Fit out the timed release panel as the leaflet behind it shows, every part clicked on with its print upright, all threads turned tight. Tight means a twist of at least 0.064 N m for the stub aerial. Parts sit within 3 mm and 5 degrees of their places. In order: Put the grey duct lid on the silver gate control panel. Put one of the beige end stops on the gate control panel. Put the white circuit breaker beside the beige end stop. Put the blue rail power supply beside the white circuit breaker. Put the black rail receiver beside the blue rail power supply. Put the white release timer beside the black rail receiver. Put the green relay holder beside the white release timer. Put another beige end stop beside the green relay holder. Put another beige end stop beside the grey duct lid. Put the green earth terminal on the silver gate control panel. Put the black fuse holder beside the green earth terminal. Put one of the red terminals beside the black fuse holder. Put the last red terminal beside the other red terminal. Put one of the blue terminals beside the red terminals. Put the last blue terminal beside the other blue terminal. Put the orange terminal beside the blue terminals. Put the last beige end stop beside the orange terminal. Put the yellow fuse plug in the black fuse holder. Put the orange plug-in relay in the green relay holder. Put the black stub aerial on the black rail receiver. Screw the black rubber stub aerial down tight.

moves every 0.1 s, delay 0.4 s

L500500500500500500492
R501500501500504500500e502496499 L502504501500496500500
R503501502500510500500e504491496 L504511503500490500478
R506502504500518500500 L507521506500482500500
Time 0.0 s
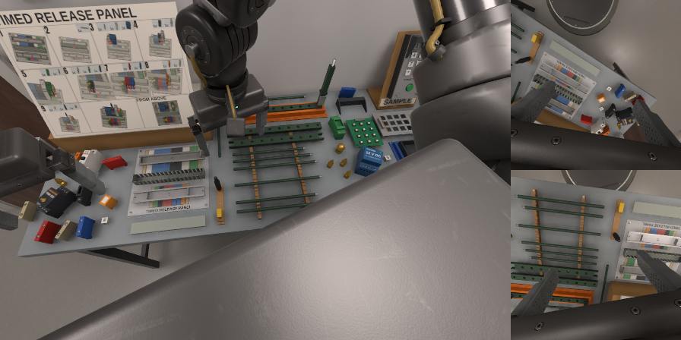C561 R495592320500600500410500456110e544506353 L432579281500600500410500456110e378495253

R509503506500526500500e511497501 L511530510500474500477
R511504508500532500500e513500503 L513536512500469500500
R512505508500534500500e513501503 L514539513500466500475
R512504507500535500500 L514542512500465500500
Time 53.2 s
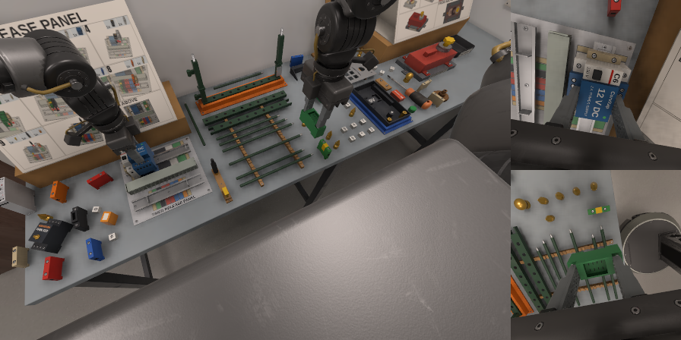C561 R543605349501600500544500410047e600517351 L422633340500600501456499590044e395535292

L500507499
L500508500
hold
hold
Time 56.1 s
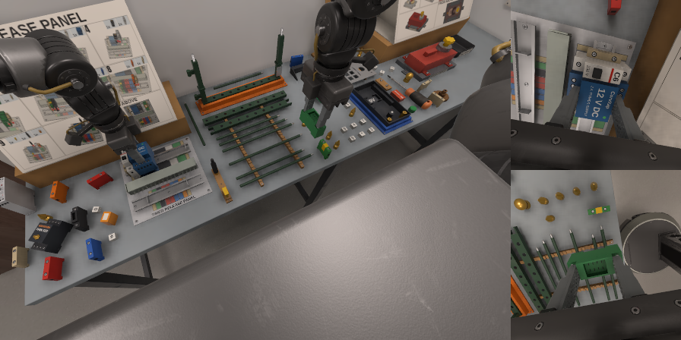C561 R543605349501600500544500410047e600517351 L422633340500600501456499590044e395536292

L500509500
L500512500
hold
hold
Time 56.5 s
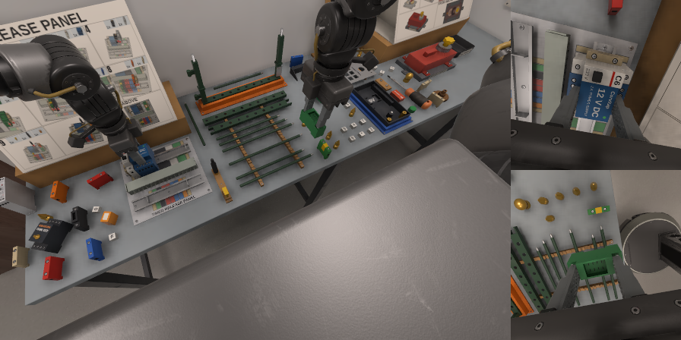C561 R543605349501600500544500410047e600517351 L422635340500600501456499590044e395538292

L500506500e502500501
L500501500
L500498500
L500496500
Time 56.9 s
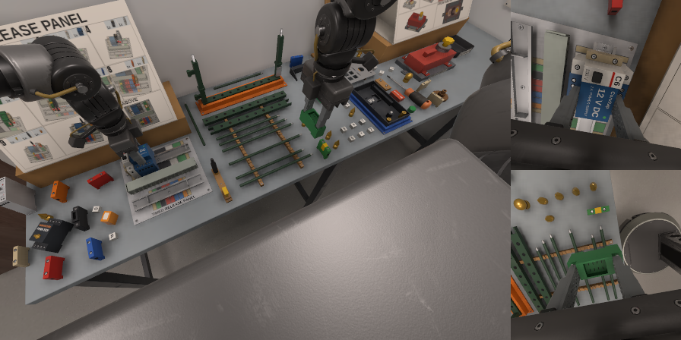C561 R543606349500600500544500410047e599517352 L421636341500600501456499590044e395538293

hold
hold
L500499499500500500500
hold
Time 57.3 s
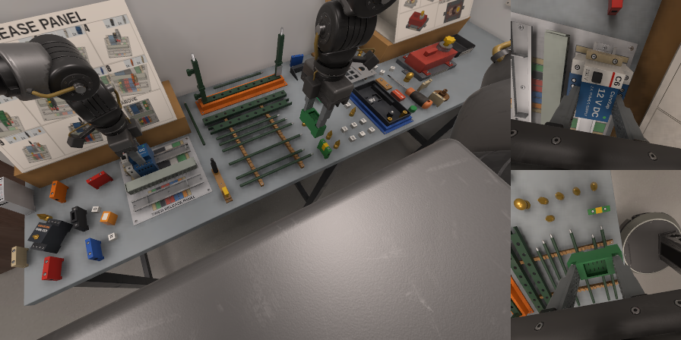C561 R543605349501600500544500410047e600516351 L422635340500600501456499590044e395536292

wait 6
L500500500500500500510
hold
hold
hold
L500498499
L500489499
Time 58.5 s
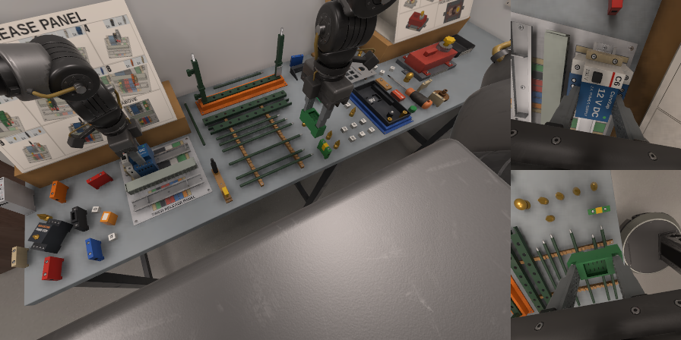C561 R543605349501600500544500410047e600516351 L422635340500600501456499590044e395537292

L498479498
L492472490500503500500
L484473480499507500500
L475484469499510500500
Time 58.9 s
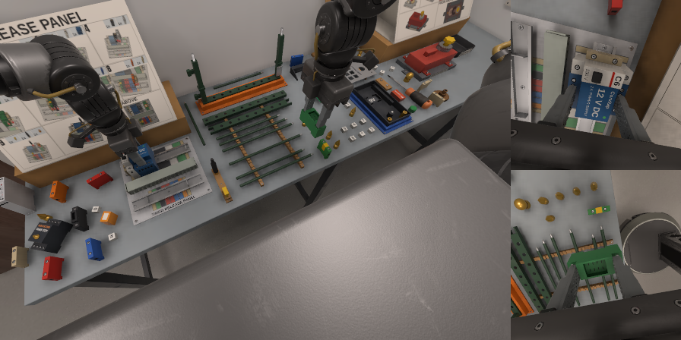C561 R543605349501600500544500410047e600516351 L422635340500600501456499590054e395536292

L469495462499512499503
L465502458500513499500e465492465
L465503458500513500500
L467502459499513500500
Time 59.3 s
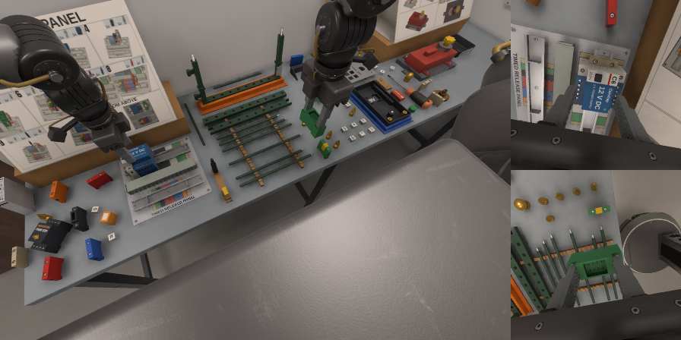C561 R543605349500600500544500410047e600516351 L418625336499600501460499592054e390529287

L467501459499513500500
L467502459499513500500
L466503458500514500500e472505456
L466502459500513500500e473508453
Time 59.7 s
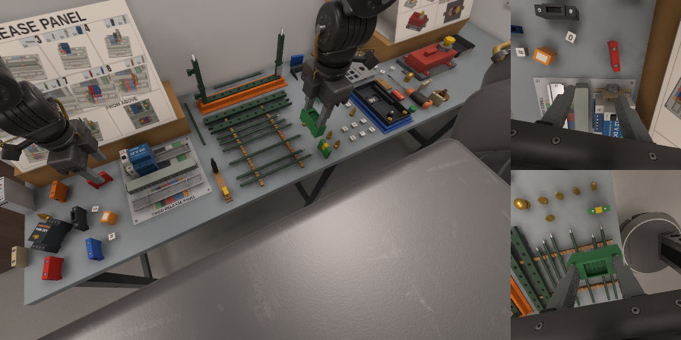C561 R543605349501600500544500410047e600516351 L405624320500600501477499597057e377525274

L467502462500512500500e477508454
L471502466499511500500
L477501471499510500500
L483501479499507501500
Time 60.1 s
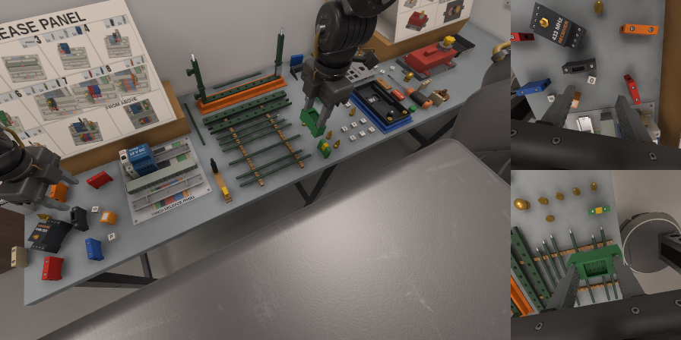C561 R543605349500600500544500410047e600516351 L391625302500600500497500600057e364526256

L488501486500504501500
L495500494500502500500
L499500498
L500500500
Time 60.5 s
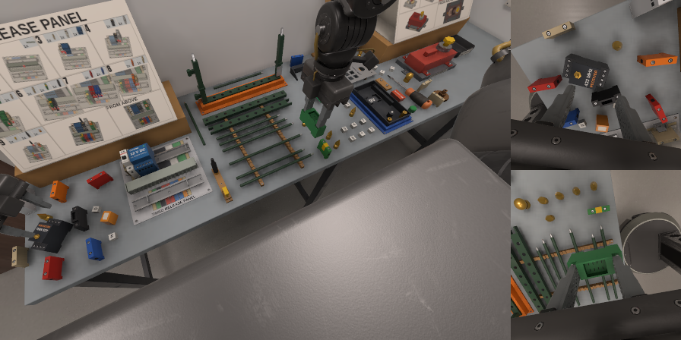C561 R543605349501600500544500410047e600516351 L379626288501600500513500599057e356529239

hold
hold
L500503500
L500509500
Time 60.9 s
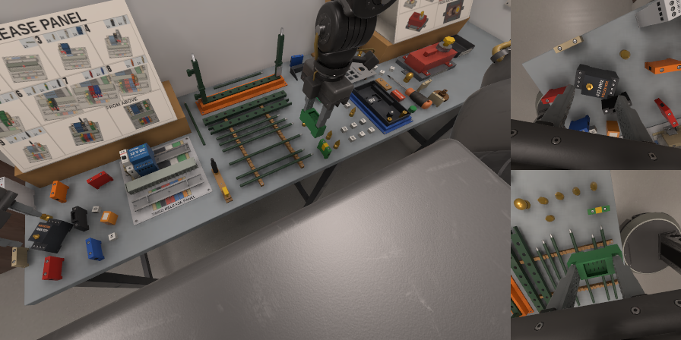C561 R543605349501600500544500410047e600516351 L376626284500600500517500599057e355529235

L500514500e498514502
L500518500e497519501
L500519500e498516502
L500518500e499511503
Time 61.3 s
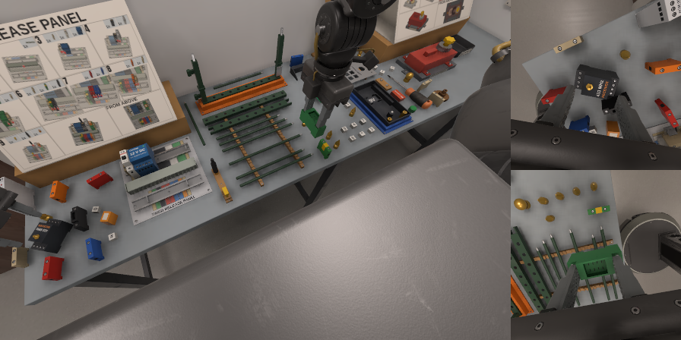C561 R543605349501600500544500410047e600516351 L376627284500600500517500599057e355530235

L501514500
L500509500
hold
L500501500
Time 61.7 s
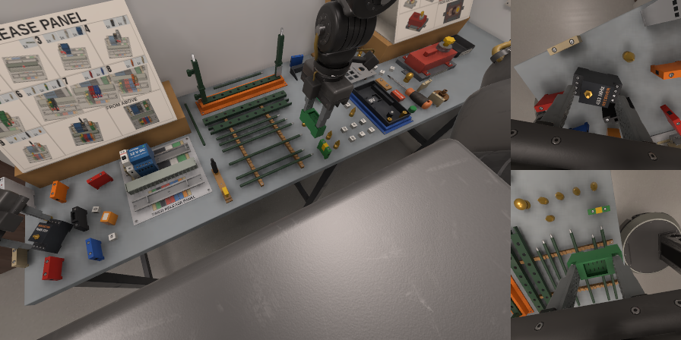C561 R543605349501600500544500410047e600516351 L376634284500600499517501599057e354536236

L500500500501500500474
hold
hold
hold
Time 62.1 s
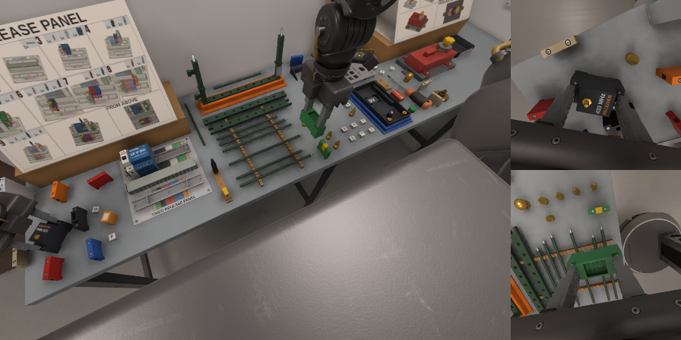C561 R543606349501600500544500410047e600517351 L376638284500600499517501599057e354538237

hold
hold
L500490500
L501479501500501500500
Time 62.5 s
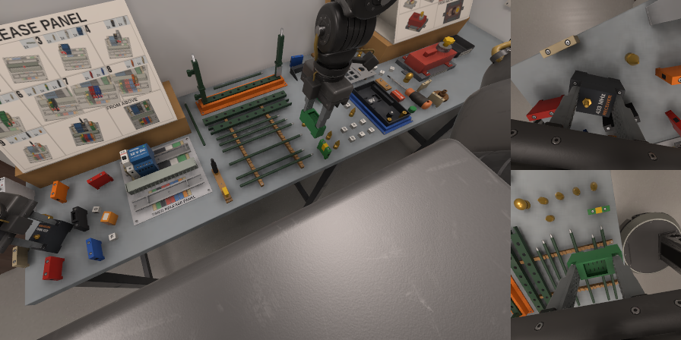C561 R543605349501600500544500410047e600517351 L376638284500600500517500599044e354538236

L505465505500506500500
L510459510499512500500
L518467519499522500500e510476520
L525481526499530500500e514481532
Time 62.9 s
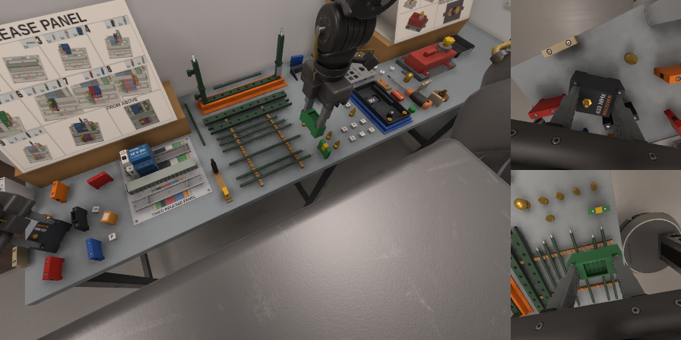C561 R543605349501600500544500410047e600517351 L376636284500600501517499599044e354538236

L528491529500534500500e516487536
L528493530500535500500
L527493530501535500500
L528492529501535500500
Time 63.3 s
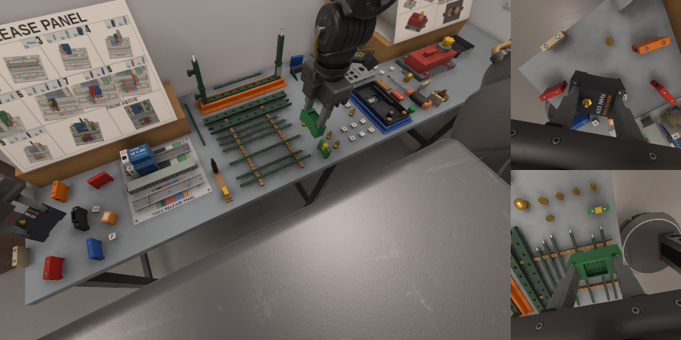C561 R543605349501600500544500410047e600517352 L381622290500600500539500592044e356529239

L528493529500535500500
L528493530500535500500
L528493530500535499500e525490531
L528493529501535500500
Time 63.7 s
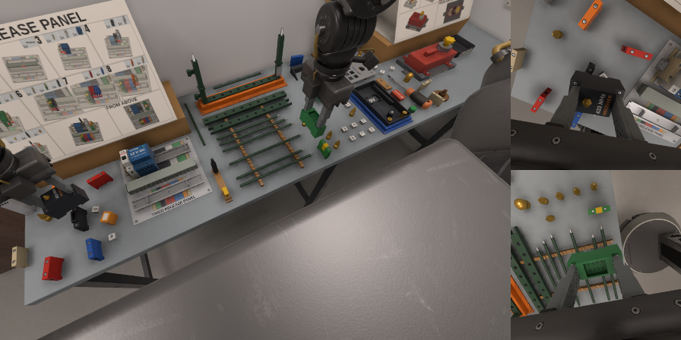C561 R543605349501600500544500410047e600516351 L393619302500600500579500561044e363524254

L528493529501534500500
L528492529500534500500
L527492530500535500500
L527493530500535500500
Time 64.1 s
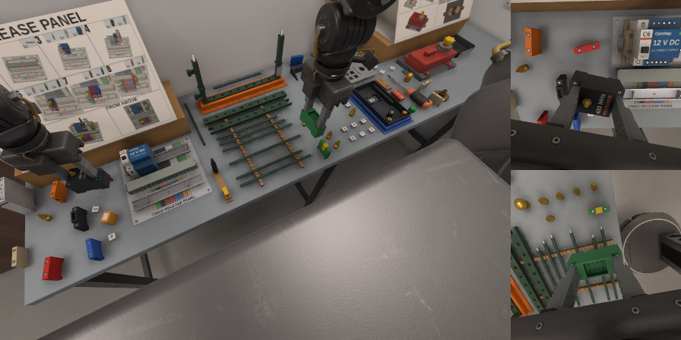C561 R543605349501600500544500410047e600516351 L404616315500600500599500515044e373521267

L528493529501535500500
L528493529501535500500e535491522
L527493529500535500500e538491521
L527497528500534500500
